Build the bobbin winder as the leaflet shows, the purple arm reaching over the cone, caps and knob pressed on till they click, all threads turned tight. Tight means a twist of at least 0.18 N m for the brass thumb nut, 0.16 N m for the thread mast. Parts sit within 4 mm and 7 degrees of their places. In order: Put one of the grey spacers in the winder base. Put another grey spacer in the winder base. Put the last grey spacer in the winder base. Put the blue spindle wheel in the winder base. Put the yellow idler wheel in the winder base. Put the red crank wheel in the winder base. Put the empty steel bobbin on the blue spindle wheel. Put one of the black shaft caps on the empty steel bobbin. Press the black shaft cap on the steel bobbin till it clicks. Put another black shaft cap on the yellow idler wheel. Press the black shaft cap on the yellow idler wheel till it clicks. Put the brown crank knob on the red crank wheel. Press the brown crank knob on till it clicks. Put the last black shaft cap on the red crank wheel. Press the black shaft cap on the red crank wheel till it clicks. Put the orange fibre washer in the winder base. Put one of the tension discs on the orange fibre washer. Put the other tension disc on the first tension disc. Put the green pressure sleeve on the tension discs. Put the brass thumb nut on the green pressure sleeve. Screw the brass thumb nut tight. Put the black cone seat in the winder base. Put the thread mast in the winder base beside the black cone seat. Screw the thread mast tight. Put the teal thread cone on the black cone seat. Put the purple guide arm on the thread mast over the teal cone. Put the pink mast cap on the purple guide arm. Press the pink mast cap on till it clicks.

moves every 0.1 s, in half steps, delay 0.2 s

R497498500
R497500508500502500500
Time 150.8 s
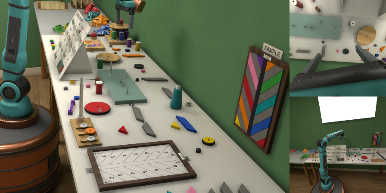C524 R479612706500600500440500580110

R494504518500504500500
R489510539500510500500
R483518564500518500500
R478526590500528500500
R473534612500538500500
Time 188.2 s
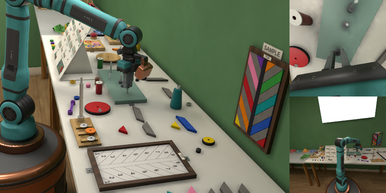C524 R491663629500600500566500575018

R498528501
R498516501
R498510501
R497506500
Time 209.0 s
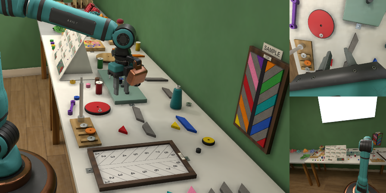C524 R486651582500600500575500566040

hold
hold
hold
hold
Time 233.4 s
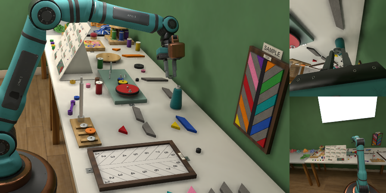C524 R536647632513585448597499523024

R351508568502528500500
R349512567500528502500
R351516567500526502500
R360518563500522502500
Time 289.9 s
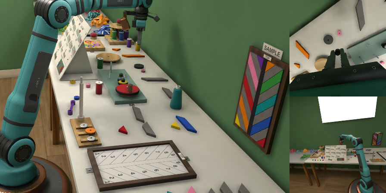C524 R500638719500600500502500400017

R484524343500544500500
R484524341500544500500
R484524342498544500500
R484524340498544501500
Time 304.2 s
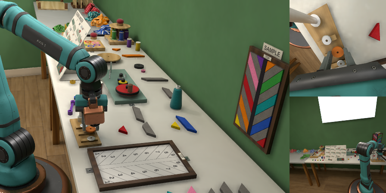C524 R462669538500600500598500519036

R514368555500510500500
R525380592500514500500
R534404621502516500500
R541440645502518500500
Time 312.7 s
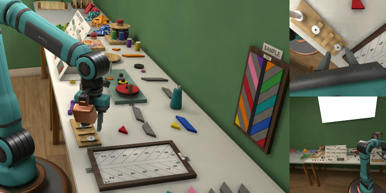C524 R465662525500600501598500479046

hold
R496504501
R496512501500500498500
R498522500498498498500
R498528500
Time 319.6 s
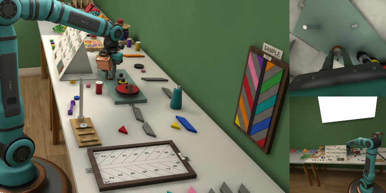C524 R467670670500600500595500467027

hold
R499500498500500500511
hold
hold
hold
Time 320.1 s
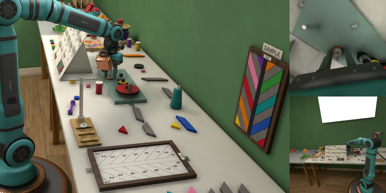C524 R467670670500600500595500467038

R498492501
R497480499
R497456499
R499426498
R502406482500498500500
R505400454500496500500
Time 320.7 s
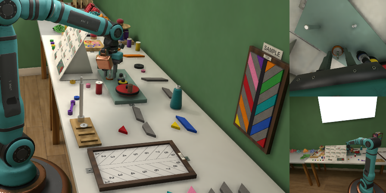C524 R467667670500600500595500467038

R511414414500492500500
R516434377500490500500
R521460352500488500500
R524480338500486500500
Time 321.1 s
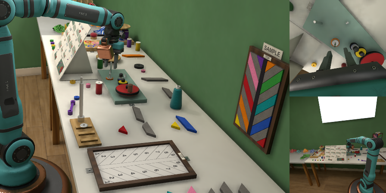C524 R468653664500600500595500469038

R525492335500484500509
R523498332498484499500
R523502332498484499500
R523502333498484498500
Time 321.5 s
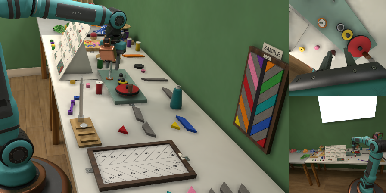C524 R472648640500600501597500477038

R522504333498484498500
R520504332498486498500
R517506330498488498500
R515508329498490500500
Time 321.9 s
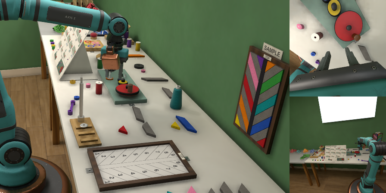C524 R476648614500600501599500485047

R511510330496492500500
R508512328
R502514329
R493518328
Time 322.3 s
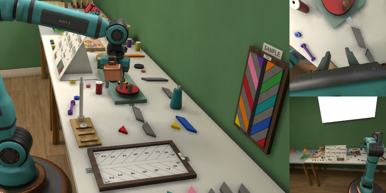C524 R479649587500600502600500492047

R478522335
R457528349
R431534381
R404540423
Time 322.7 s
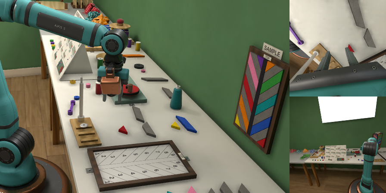C524 R478652560500600501600500493047

R395542466
R402540497
R425534514
R449526518
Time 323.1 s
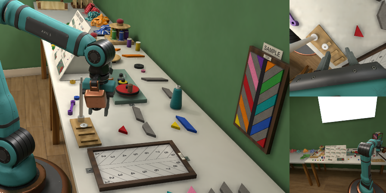C524 R466658544500600501600500493047

R469516514500500500500
hold
hold
hold
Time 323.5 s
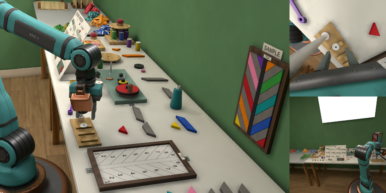C524 R456663547500600500600500493047

hold
R498504500
R498512500
R496522500
R496528500
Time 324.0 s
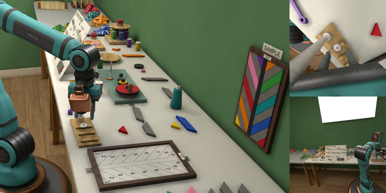C524 R455663547500600500600500493047

R498532500
R498532500
R498526500500500502500
R498518498
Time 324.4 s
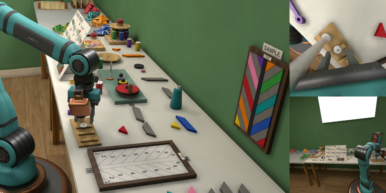C524 R455668547500600500600500493047

R498510498
hold
hold
R500498500500500500460
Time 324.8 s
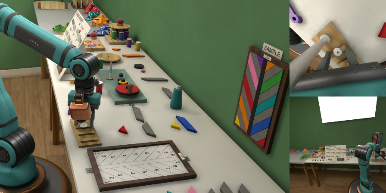C524 R454671547499600500600501493047

R500498500500500500460
R500498500500500500461
hold
hold
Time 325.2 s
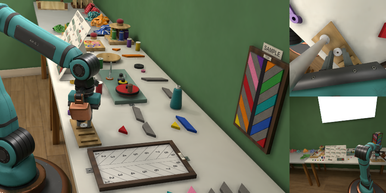C524 R455671547499600500600501493028

hold
R498486498
R502470496
R517444487
R543426479
R581420480
R610428496
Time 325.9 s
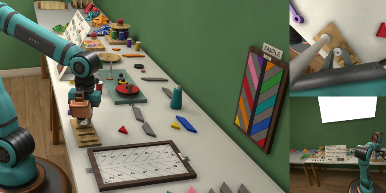C524 R455668547499600500600501493028

R613442540
R597454587
R564462632
R536468658
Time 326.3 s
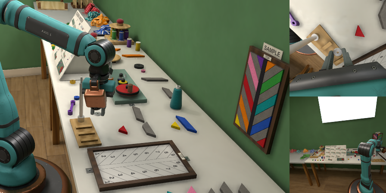C524 R470656546499600500600501492028

R513476672502496498500
R499482677502492498500
R491486677504484500500
R486488675504478500500
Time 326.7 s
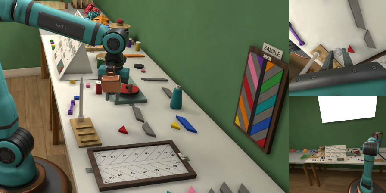C524 R479651568499600499600501493028

R481490673504474500500
R477492670502470500500
R475494669502468500500
R474496669502466500500
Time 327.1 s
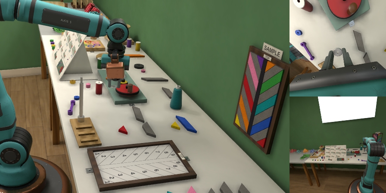C524 R478649596500600499600500503028

R472496668502466500500
R472496668504466501500
R470498668504468501500
R470502668504470501500
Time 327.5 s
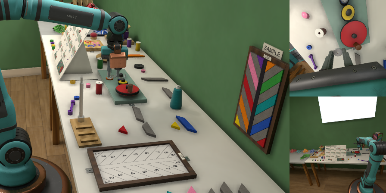C524 R474648624500600499598500521028

R470508663502474501500
R472518651502478501500
R476530624502484501500
R480540596
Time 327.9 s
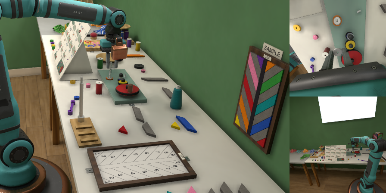C524 R470648650500600499593500537028

R487540560
R493534532
R497520512
hold
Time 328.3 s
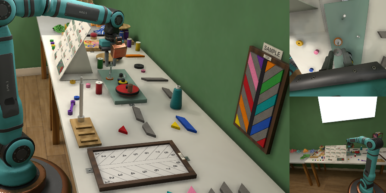C524 R467654668500600499590501543028

hold
hold
hold
R498504499
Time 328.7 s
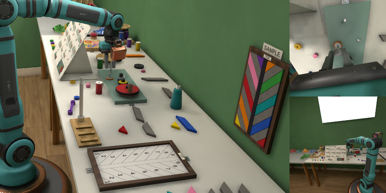C524 R467656670500600500590500543028

R500510500
R500516500
R501520498
R499520497
R499522497
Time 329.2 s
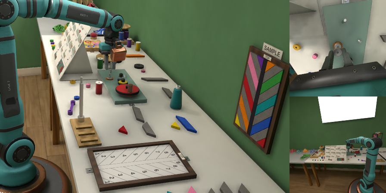C524 R467658670500600500590500544028

R498530499
R498538499
R498538499
R498530499
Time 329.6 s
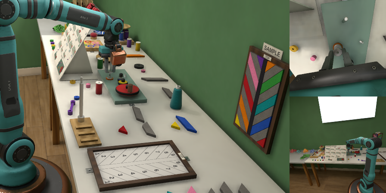C524 R467663670500600500590500543028

R498518499501500498500
R498512499
R499506497
hold
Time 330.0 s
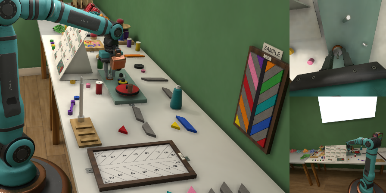C524 R467668670500600500590500544028

R501500498
hold
hold
R498500499500500500511
hold
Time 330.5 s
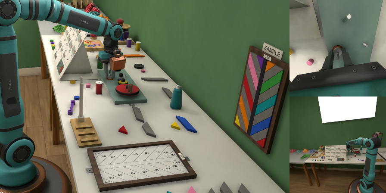C524 R467669670500600500590500544027

hold
hold
R498490499
R498478499
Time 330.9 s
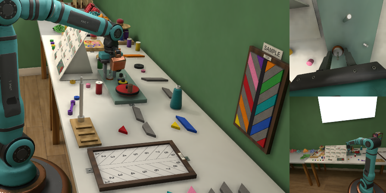C524 R467669670500600500590500543038

R498452499500498500500
R498420499500494500500
R498390499500484500500
R497366501500470500500
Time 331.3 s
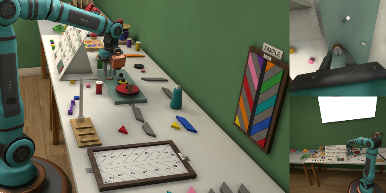C524 R467665670500600500590500544038

R492356503500456500500
R487354506500446500500
R481358511500438500500
R478364516500434500500
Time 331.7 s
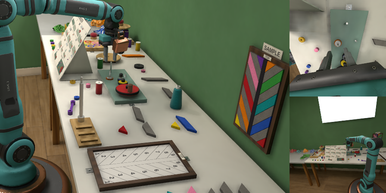C524 R466644670500600500581500558038

R470370521500430500500
R463378528500428500500
R452388535500426500500
R440400544500426500500
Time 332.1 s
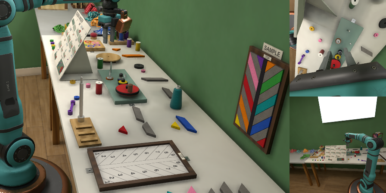C524 R463622673500600500555500584038

R429416552500424500500
R419434561500424500500
R414454566500424500497
R409470570500424502500
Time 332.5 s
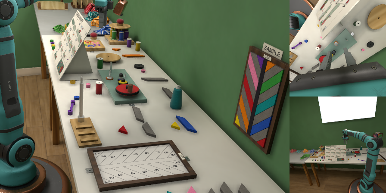C524 R453607681501600500516500599038

R408482572500422502500
R406490572500422502500
R406500573500422502500
R407508574502424501500
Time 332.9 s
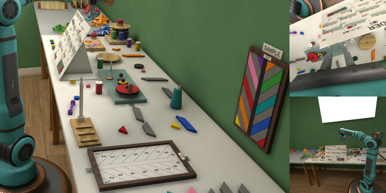C524 R439602692501600500473501596035

R407516575502424501500
R407522575502424501500
R406528576500426503500
R407534577500426503500
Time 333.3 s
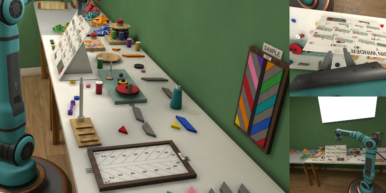C524 R424603704501600500435501576035

R405540577501428502500
R406546579501430502500
R406552583501434502500
R408556586501436502500
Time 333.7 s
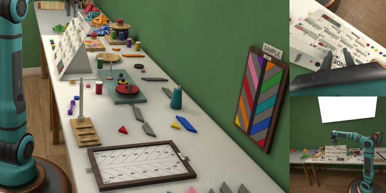C524 R409608717501600500410501543035

R410562593500440500500
R411566599500446500500
R415574607500458500500
R417582616
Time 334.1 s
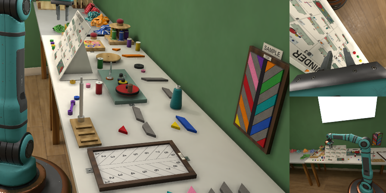C524 R394618731501600499400501508035

R424590623502490502500
R433596629
R442602631
R452604631
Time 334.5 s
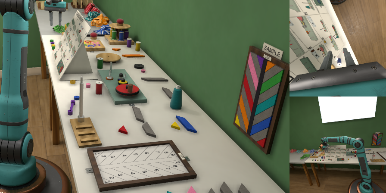C524 R381631750501600499400501494035

R456608625
R461606616
R468600598
R475590575
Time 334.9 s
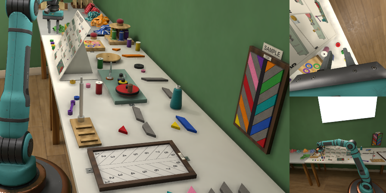C524 R373648772500600499400500494035

R483572549
R490554525
R495532510
R500514502
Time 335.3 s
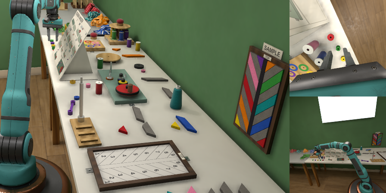C524 R369663784500600499400500494035

hold
R500498498
hold
hold
hold
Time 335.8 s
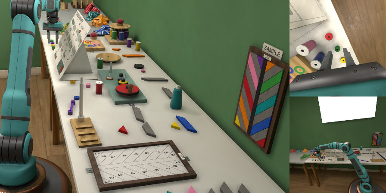C524 R369666785500600500400500494035

R500496498
R500494496
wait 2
R502504498
R502512500
R504522500
